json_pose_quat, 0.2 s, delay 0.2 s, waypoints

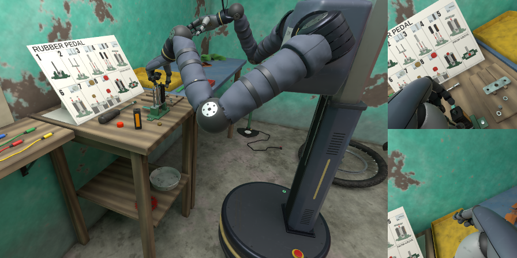R 512 -286 1089, 65 50 -57, 64 -76 7, 96, tips 15 -12 123, 21 106 124, 4 106 125, -13 107 122, -28 104 102. L 565 44 921, 0 -19 -98, -98 19 -4, 21, tips 16 -22 124, 15 -73 125, 7 -43 73, -10 -41 64, -22 -39 57. Base. Camera 271 870 1190, 16 -86 -48, -98 -20 3
{"right": {"position": [0.512, -0.286, 1.089], "rotation": [0.129, -0.827, -0.319, -0.445], "gripper": 0.096, "thumb": [0.015, -0.012, 0.123], "index": [0.021, 0.106, 0.124], "middle": [0.004, 0.106, 0.125], "ring": [-0.013, 0.107, 0.122], "little": [-0.028, 0.104, 0.102]}, "left": {"position": [0.565, 0.044, 0.921], "rotation": [0.061, 0.632, -0.769, 0.076], "gripper": 0.021, "thumb": [0.016, -0.022, 0.124], "index": [0.015, -0.073, 0.125], "middle": [0.007, -0.043, 0.073], "ring": [-0.010, -0.041, 0.064], "little": [-0.022, -0.039, 0.057]}, "base": [0.000, 0.000, 0.000]}

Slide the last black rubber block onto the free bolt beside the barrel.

{"right": {"position": [0.511, -0.286, 1.089]}, "left": {"position": [0.580, 0.114, 0.935], "rotation": [0.093, 0.712, -0.687, 0.115], "middle": [0.007, -0.043, 0.074], "ring": [-0.010, -0.040, 0.066], "little": [-0.021, -0.039, 0.058]}, "base": [0.001, 0.000, 0.001]}
